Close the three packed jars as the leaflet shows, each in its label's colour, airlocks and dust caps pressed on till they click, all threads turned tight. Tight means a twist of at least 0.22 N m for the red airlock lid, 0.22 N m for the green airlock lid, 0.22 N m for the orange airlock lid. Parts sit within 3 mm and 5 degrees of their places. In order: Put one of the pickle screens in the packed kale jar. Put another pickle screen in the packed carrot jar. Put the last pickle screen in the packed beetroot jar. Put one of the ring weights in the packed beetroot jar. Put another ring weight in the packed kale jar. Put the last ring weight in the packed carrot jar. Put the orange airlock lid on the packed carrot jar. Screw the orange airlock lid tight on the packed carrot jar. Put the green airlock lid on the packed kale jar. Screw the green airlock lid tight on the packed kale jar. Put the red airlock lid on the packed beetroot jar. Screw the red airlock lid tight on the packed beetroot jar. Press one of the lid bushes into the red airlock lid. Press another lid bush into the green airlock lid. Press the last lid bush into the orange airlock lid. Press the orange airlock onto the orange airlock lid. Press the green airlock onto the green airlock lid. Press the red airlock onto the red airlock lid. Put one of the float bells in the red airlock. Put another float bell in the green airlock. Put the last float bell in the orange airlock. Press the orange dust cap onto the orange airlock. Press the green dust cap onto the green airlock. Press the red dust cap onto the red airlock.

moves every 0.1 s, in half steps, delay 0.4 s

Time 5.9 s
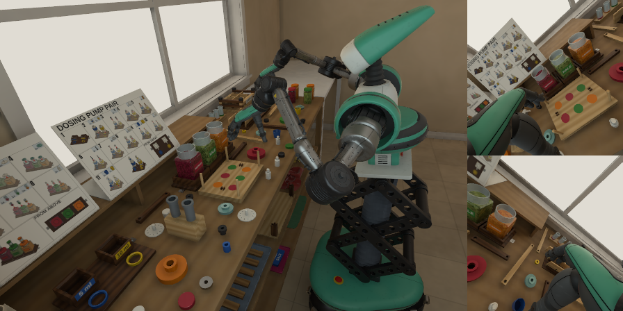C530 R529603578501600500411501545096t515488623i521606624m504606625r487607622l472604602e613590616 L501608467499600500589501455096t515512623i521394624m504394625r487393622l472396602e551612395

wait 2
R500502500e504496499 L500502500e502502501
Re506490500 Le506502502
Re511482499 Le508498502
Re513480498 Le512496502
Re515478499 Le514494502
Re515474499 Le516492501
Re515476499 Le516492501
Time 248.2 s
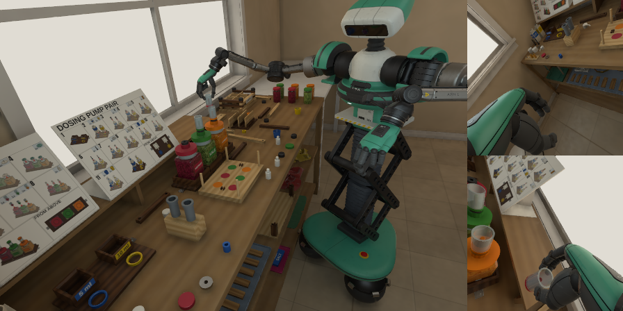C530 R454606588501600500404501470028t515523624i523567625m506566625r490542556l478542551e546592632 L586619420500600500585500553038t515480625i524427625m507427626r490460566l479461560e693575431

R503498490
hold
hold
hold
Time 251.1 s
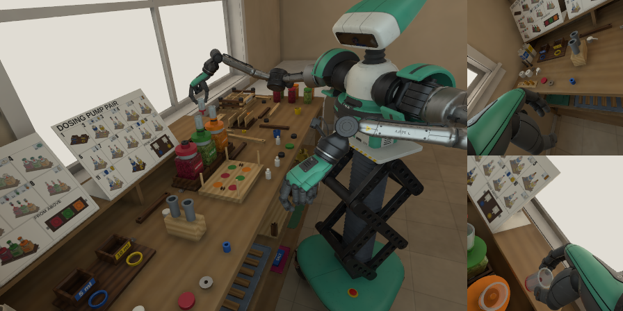C530 R446604570501600499400501497028t515523624i523567625m506566625r490542556l478542551e543593593 L530618385500600500596500528038t515480625i524427625m507427626r490460566l479461560e635575367

R454490407502488501500
R461490401501486503500
R470490398501486503500
R477490396499486502500
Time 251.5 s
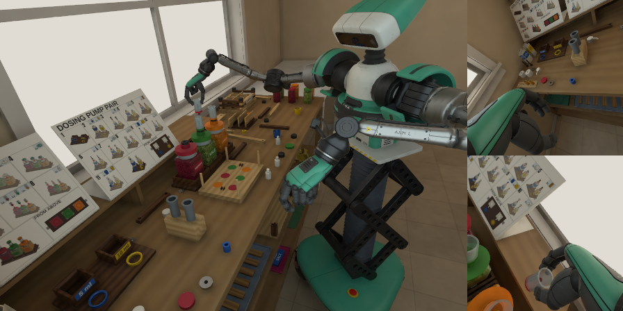C530 R441603563501600499400501495028t515523624i523567625m506566625r490542556l478542551e537593587 L530619385500600500596500528038t515480625i524427625m507427626r490460566l479461560e635575367

R486492395499486502500
R492494394500486500500
R500496395502488501500
R507496395499490502500
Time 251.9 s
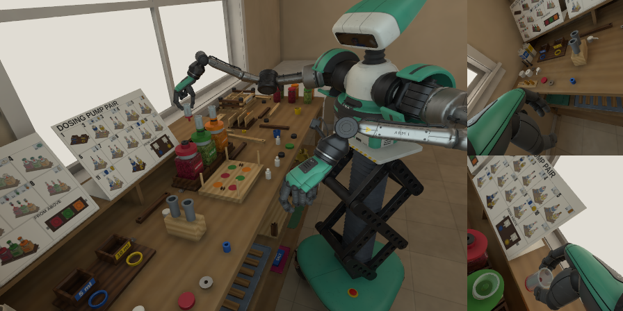C530 R433601543501600500401501485028t515523624i523567625m506566625r490542556l478542551e529589572 L530619385500600500596500528038t515480625i524427625m507427626r490460566l479461560e635575367

R510498403499492502500
R513496416
R513498433
R510500451500498500500
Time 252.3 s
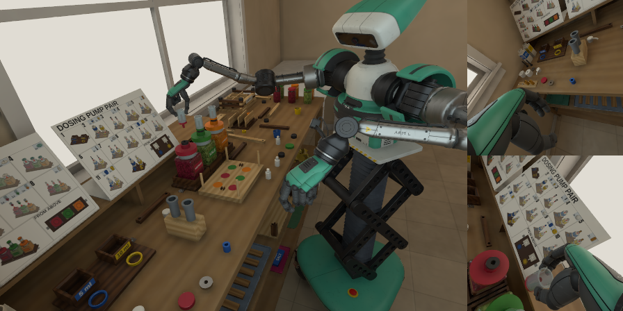C530 R432600518501600501403501475028t515523624i523567625m506566625r490542556l478542551e524586556 L530619385500600500596500528038t515480625i524427625m507427626r490460566l479461560e635575367

R507498473
hold
R500500500
hold
